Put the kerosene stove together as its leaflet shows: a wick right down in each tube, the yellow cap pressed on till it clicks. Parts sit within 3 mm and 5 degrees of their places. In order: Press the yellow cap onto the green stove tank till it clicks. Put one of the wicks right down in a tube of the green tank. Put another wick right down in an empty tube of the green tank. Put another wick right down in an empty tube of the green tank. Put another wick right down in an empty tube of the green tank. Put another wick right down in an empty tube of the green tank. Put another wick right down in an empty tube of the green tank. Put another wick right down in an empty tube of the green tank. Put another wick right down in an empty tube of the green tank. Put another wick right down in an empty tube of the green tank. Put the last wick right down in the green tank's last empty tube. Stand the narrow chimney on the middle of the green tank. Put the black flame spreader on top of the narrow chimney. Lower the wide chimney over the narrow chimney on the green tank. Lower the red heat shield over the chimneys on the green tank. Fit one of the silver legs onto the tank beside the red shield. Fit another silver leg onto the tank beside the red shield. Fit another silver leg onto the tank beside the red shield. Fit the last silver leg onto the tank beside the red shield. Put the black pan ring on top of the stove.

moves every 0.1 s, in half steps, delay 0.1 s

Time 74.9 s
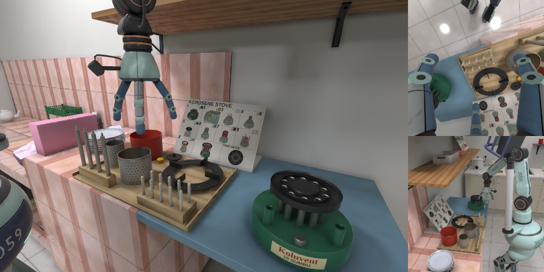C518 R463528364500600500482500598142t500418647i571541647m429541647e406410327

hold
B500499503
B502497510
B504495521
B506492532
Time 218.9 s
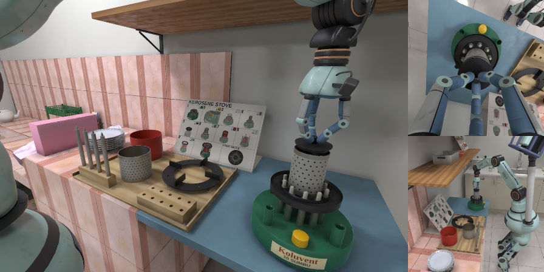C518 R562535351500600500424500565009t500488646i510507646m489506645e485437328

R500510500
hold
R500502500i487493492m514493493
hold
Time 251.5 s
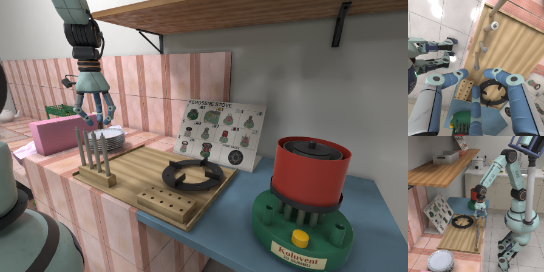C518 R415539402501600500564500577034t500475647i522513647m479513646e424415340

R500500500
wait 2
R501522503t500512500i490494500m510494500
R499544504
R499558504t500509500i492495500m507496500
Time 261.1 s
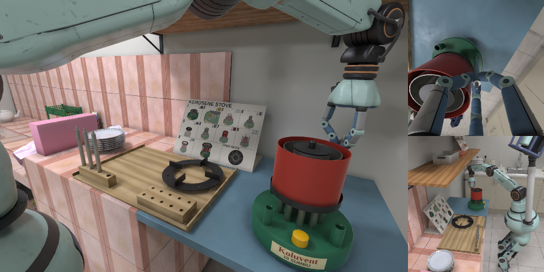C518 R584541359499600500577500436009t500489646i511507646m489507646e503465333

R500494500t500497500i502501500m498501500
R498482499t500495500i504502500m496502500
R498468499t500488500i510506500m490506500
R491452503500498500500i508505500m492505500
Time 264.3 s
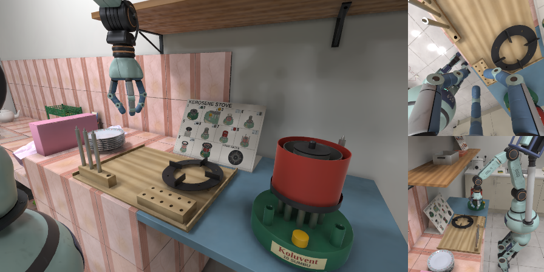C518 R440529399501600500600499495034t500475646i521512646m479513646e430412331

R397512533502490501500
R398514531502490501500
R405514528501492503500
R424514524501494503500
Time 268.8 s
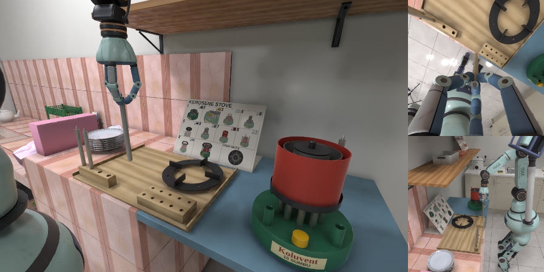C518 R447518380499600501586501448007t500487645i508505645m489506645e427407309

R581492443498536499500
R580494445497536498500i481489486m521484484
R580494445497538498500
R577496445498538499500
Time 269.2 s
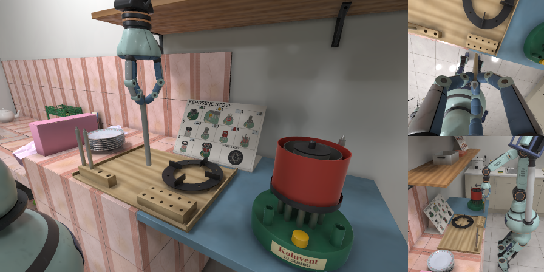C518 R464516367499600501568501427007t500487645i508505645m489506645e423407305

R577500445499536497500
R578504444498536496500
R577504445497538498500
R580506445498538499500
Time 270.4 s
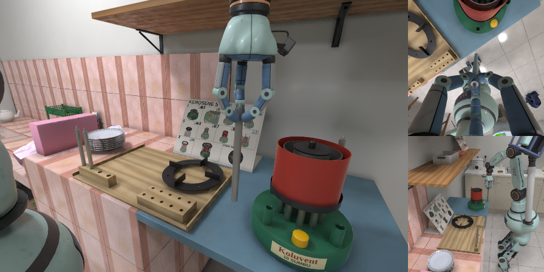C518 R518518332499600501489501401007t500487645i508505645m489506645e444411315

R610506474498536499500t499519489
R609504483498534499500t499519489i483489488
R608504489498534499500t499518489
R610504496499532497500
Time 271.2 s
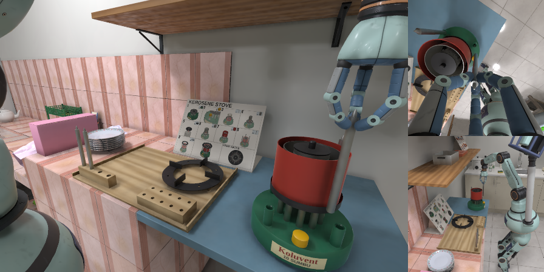C518 R564520327499600500444500417007t500487646i508505645m489505645e481430317

R521526502499508497500
R506520502
R499512502
R500504500500500500500t499519489i484489489
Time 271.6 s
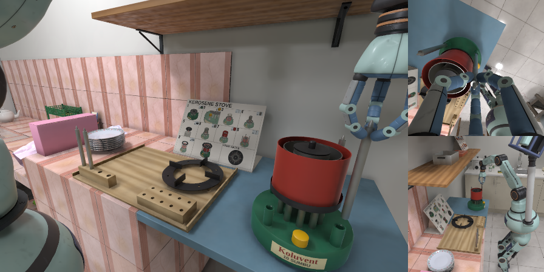C518 R570524327500600500438500421007t500487646i508505645m489505645e487436318

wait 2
Rt499519489
Rt499519489i485489489
Rt499519489
R499500502t499519489
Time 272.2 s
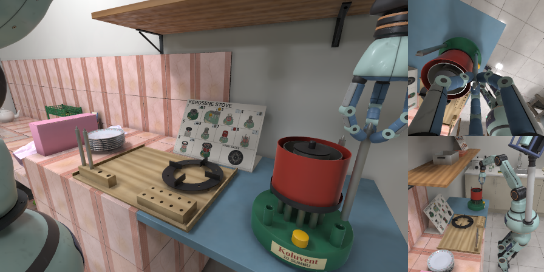C518 R570525327500600500438500421008t500487646i508505645m489505645e487436318

R496504502t499519489
R494506501t499519489
R496508499t499519489
R498510499t499519489
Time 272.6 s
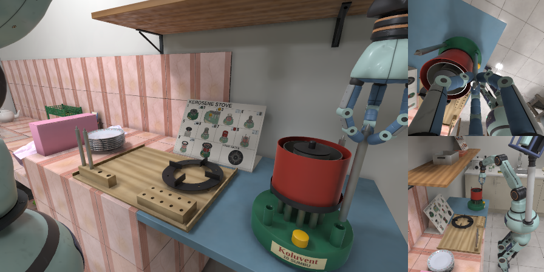C518 R570526328500600500438500421008t500487646i508505645m489505645e487436318

R500512500t499519489i485490490
R500512500t499519489
R500510500t499519489
R500508500t498519489
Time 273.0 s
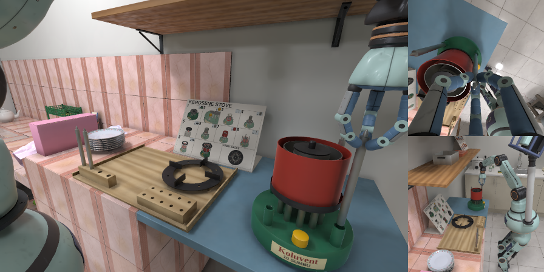C518 R570529328500600500438500421008t500487646i508505645m489505645e488436318

R500508500t498519489
R500508500t498519489i486490490
R500508500t498519489
R500510500t498519489
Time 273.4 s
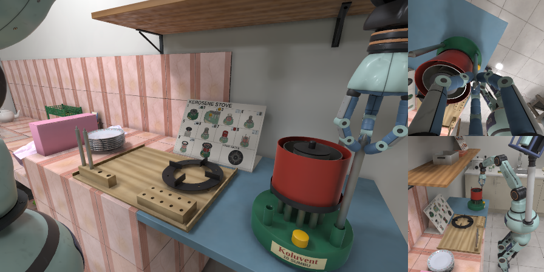C518 R570530328500600500438500421008t500487646i508505645m489505645e488437318

R500512500t498519489m522485483
R499512497t498519489
R499510497t498519489
R498510499t498519488
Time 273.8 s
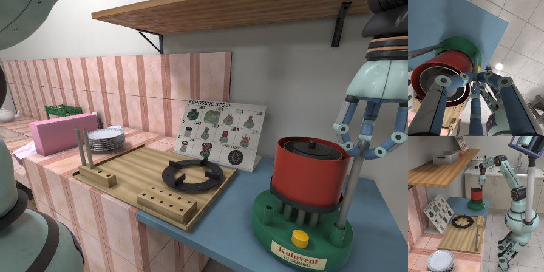C518 R570533327500600500438500421008t500487646i508505645m489506645e489437318

R498512499t498519488
R501512498t498520489m522484483
R501510498t498520488i486489490m522484482
R500510500t498520488
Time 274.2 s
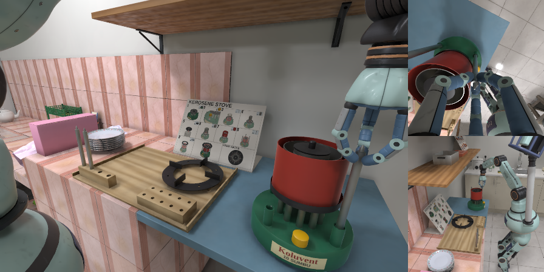C518 R569535327500600500438500421007t500487645i508505645m489506645e489438318

R498510499t498519489
R498510499t498520488
R501510498t498520488
R501510498t498520488m522483482
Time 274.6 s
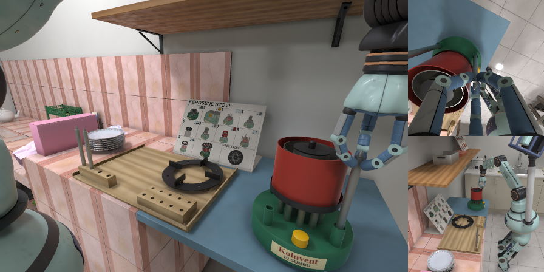C518 R569538327500600500438500421007t500487645i509504645m489506645e490439318

R499512497t498520488
R498512499t498520488
R498510499t498520488
R500506500t498520488
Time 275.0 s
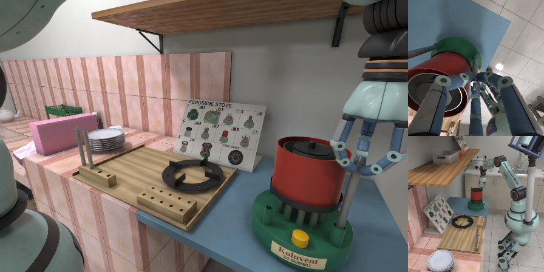C518 R569540326500600500438500421007t500487645i509504645m489506645e491440318

Rt498520488
Rt498520488
Rt498520489
Rt499515492i489492493m518487487
Rt500505498i496497498m506495497
R500498500t500499500i501500500m499500500
R500496500t500497500i503502500m497501500
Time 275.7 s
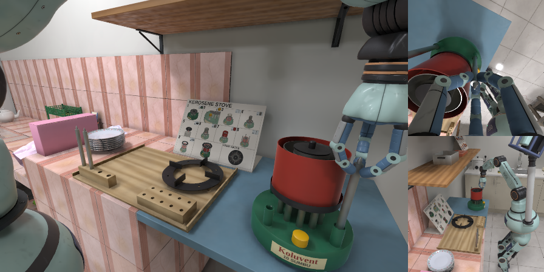C518 R569541326500600500438500421009t500486646i509505645m489506645e491440318

R500494500t500496500i504502500m496502500
R500482500t500490499i511507500m491506500
R498468499t500492500i510506501m492505501
R494446501500494500500
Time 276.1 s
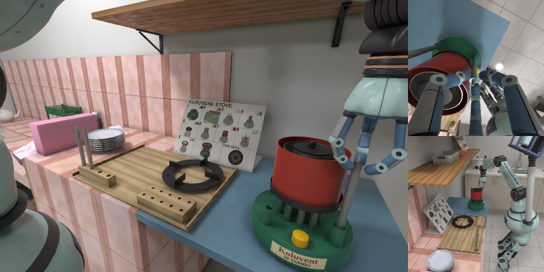C518 R569538326500600500438500421025t500478646i516509645m482510645e490439318

R486428507500488500500t500499501
R462432518500484500500
R440448530500480500500
R423468538499474502500
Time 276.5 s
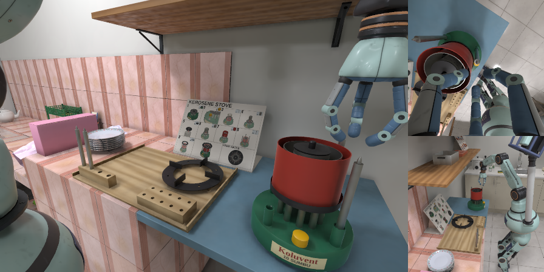C518 R563524329501600500446500416033t500475647i521512646m479512646e483432318

R409486543499472502500
R403494546501470503500
R401496548502468501500
R401496548500466500500
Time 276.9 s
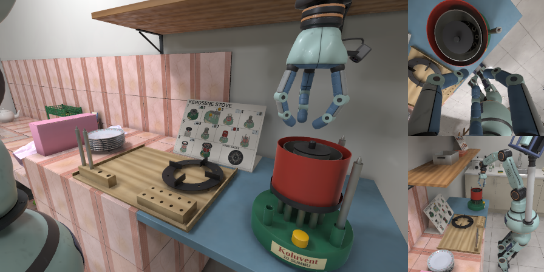C518 R543520339500600500467500406033t500475647i521512646m479512646e468422321

R404496547499464502500
R405498550501464503500
R406500548501464503500
R409502548501462503500
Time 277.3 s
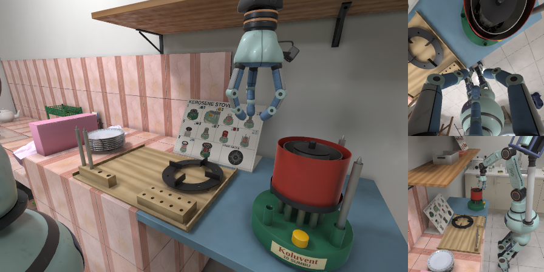C518 R522520349501600500493500400033t500475647i521512646m478512646e452414321

R409502548501462503500
R414502546502464501500
R415502545502464501500
R414504546501464503500
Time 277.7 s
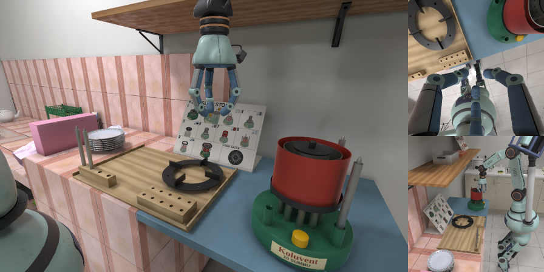C518 R502520359501600500522500402033t500475647i521512646m478512646e441411320

R417504546501464503500
R419506547502462501500
R418506549502462501500
R418506549501464503500
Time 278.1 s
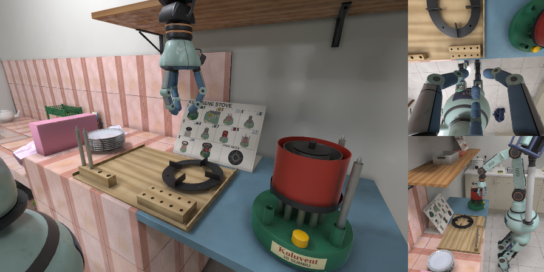C518 R483521369501600500549499413033t500475647i521512646m478512646e433409317

R417506546501464503500
R416508548501462503500
R415508549502464501500
R415510549502464501500
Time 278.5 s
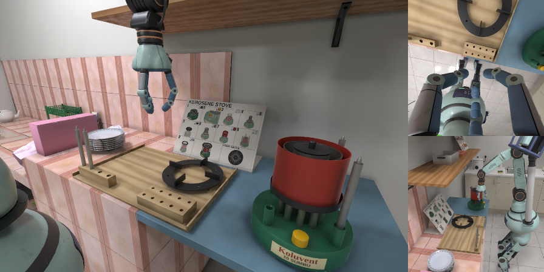C518 R465523379501600500571499430033t500475647i521512646m478512646e431409317

R413510548501464503500
R412512550501464503500
R409512550501462503500
R408514552501464503500
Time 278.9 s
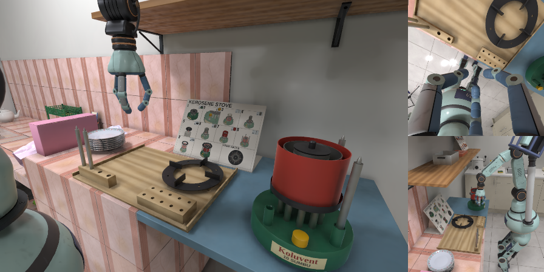C518 R445525390501600500588499453033t500475647i521512646m478512646e430409321

R405516553502464501500
R403516553502464501500
R404516552501468503500
R404516552501470503500
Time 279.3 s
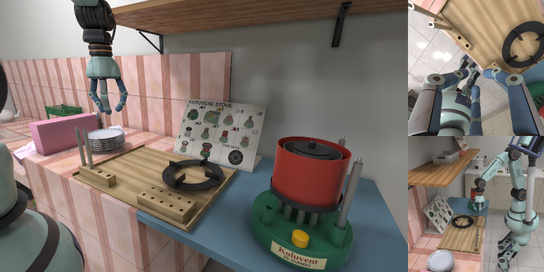C518 R424528401501600500598499479033t500475647i521512646m478512646e427412330

R404516552501470503500
R405516553501472503500
R410518549502476501500
R429520539502480501500
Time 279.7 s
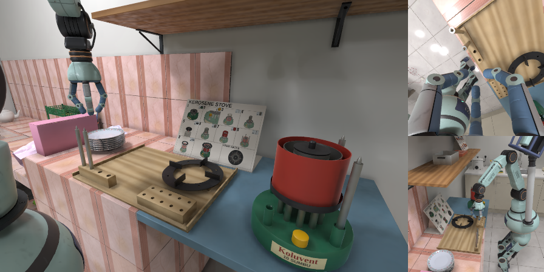C518 R403532411501600500600499500033t500475647i521512646m478512646e421416342

R448520528501486503500
R473524516
R491528506502498501500
R501520503
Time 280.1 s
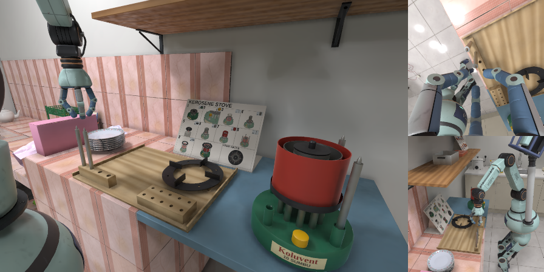C518 R394537416500600500600500509033t500475647i521512646m478512646e415421349

R500512500
hold
hold
hold
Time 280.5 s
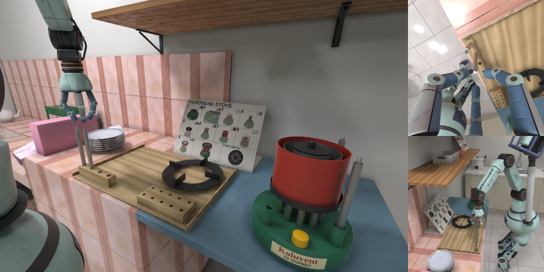C518 R394539416500600500600500509033t500475647i521512646m478512646e415422351

R501522498t500512500i490495500m510495500
R501544498
R500558500t500506500i491495500m510495500
R499562502t500504500m504497500
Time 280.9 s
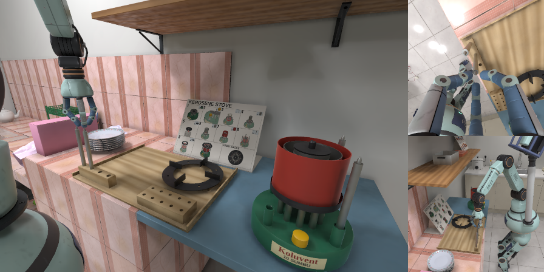C518 R394546416500600500600500509015t500486647i514508647m486508647e414423353

R500548500t500504499i497498499m503498499
R501528498500500500500t500508497i493496496m506496496
R501514498i492495495m508496495
Rt500508497i490495495m510495495
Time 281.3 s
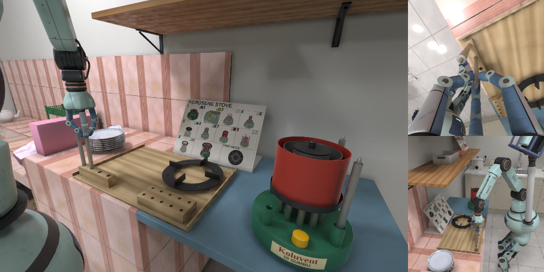C518 R394554416500600500600500509009t500488646i511506646m488506646e413428359

Rt500508496i490494494m511495494
Rt500509496i488494494m512494494
Rt500509495i488493493m513494493
hold
Rt500509496i488494494m512495494
Ri487494493m513494493
R500500500
R500488500
R500472500
R500442500i488494494m512495494
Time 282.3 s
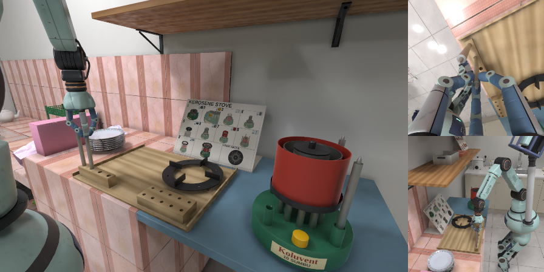C518 R394554416500600500600500509009t500489646i511507646m489507646e413427358

R503420499t500508496i489495494
R513416494500498500500i489495495m511496495
R527426489500494500500t500507497i490495495
R550450478498492499500m510496495
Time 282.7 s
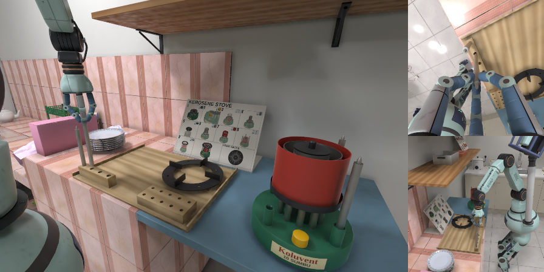C518 R395538415500600501599500510009t500489646i511507646m489507646e416421350

R573474469498490499500t500506497i490496495
R591490464500490500500t500505497i491496495m509497496
R597496461500488500500i491497496
R600498458498486499500t500504498i492497496m508497497
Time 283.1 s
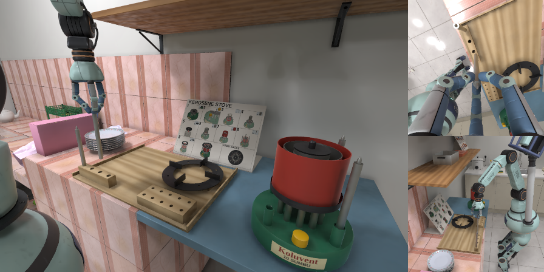C518 R410531409500600501599500517009t500489646i511507646m489508646e423415340

R599500460498486499500t500505498i491496496m510497496
R599504460499486497500i489496495m511496495
R599506460499486497500i490496495m510497495
R600508461499484497500i491497496m509497496
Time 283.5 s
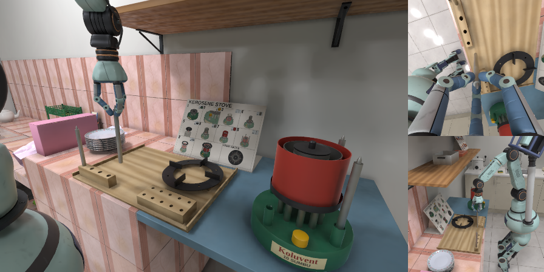C518 R432531400499600501596501527009t500489646i511508646m489508647e429413332

R599510462499484497500t500504498i492497496m508498496
R600514461498484499500t500503498
R600516461498484499500i493498497m507498497
R601516463499484497500t500503499
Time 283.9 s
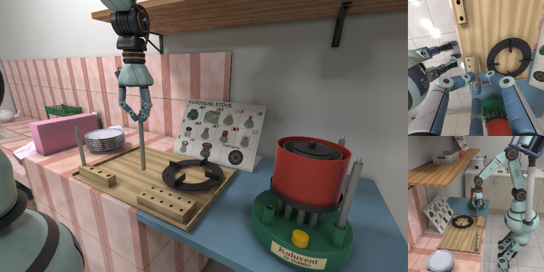C518 R454533392499600501592501539010t500489646i511508646m489508646e434412329

R600516465499484497500t500504498i490497495m510496495
R601516463499482497500t500505498i489496495m511496495
R602514465499482497500i491497496m509497496
R602510469499484497500t500504498
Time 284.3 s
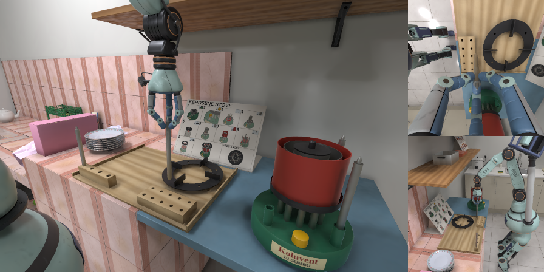C518 R476536384499600501586501550010t500489646i511508646m489508646e440414331

R605506471498484496500m508497496
R607500475498484496500
R607494480498484499500t500503498i492497496m508498496
R605490483498484499500
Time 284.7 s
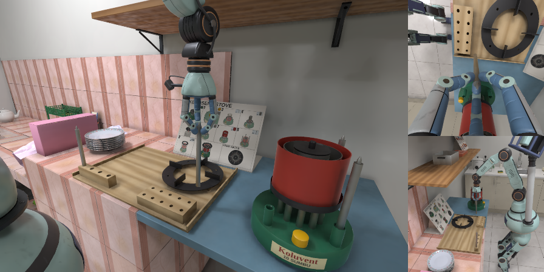C518 R499538377500600500580500561010t500489646i511508646m489508646e450417333

R605484486499486497500
R605478490499486497500t500505498i488496494m511496494
R604474492499486497500t500507497i487495493m513495493
R601472495500488500500i486495493
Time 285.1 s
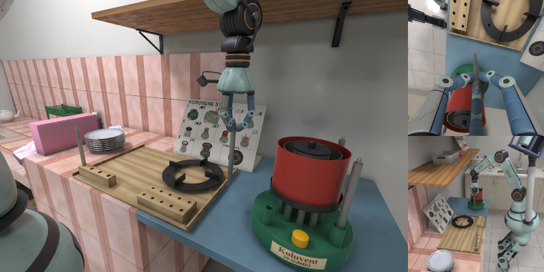C518 R522534374500600500572500569010t500489646i511508646m489508646e461423334

R599468498500490500500i487496493m512496494
R592468498499490497500i488496494
R579472500499492497500t500506498m511496495
R555482500t500505498
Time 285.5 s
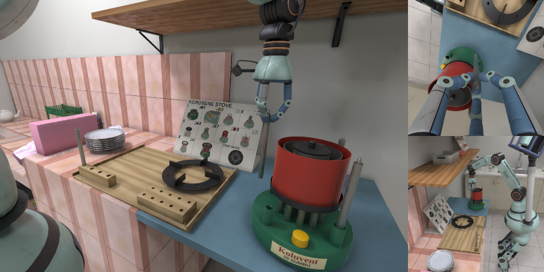C518 R544527373499600500566500575009t500489646i511508646m489508646e473430336

R531494501501498498500
R513500502t500504498i490497495m510497495
R504504501t500503498i491497496m509497496
R500504500i492497496m508498496
